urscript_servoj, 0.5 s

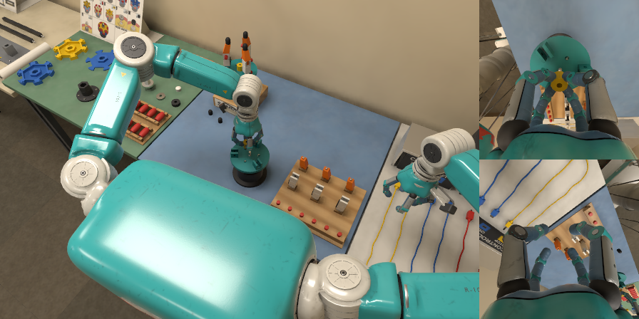R joints 79 95 -68 120 105 -88 -46, 370 -386 224, 0 1 -100, 0 100 1, 46, tips 0 -30 123, 29 0 123, 0 29 123, -29 0 123. L joints 105 38 -93 101 -74 73 114, 416 68 168, -1 0 -100, 82 57 -1, 17, tips 0 16 121, 15 0 121, 0 -15 121, -15 0 121. Torso joints 435. Base. Camera -127 -173 932, 51 25 -82, 42 -91 -2
servoj([1.3802, 1.6547, -1.1873, 2.1006, 1.8392, -1.5318, -0.8053]) # right
rq_move(162) # right
set_thumb([0.000, -0.030, 0.123]) # right
set_index([0.029, 0.000, 0.123]) # right
set_middle([0.000, 0.029, 0.123]) # right
set_ring([-0.029, 0.000, 0.123]) # right
servoj([1.8336, 0.6707, -1.6256, 1.7679, -1.2863, 1.2689, 1.9896]) # left
rq_move(221) # left
set_thumb([0.000, 0.016, 0.121]) # left
set_index([0.015, 0.000, 0.121]) # left
set_middle([0.000, -0.015, 0.121]) # left
set_ring([-0.015, 0.000, 0.121]) # left
set_torso([0.435])
set_base([0.000, 0.000, 0.0000])

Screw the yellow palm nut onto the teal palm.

servoj([1.3798, 1.6550, -1.1873, 2.1003, 1.8399, -1.5314, -0.8062]) # right
rq_move(161) # right
set_index([0.030, 0.000, 0.123]) # right
set_middle([0.000, 0.030, 0.123]) # right
set_ring([-0.030, 0.000, 0.123]) # right
servoj([1.8171, 0.6374, -1.6420, 1.7527, -1.3102, 1.2385, 2.0628]) # left
rq_move(250) # left
set_thumb([0.000, -0.002, 0.110]) # left
set_index([-0.012, 0.000, 0.103]) # left
set_middle([0.000, 0.010, 0.104]) # left
set_ring([0.012, 0.000, 0.103]) # left
set_base([0.000, 0.000, -0.0004])
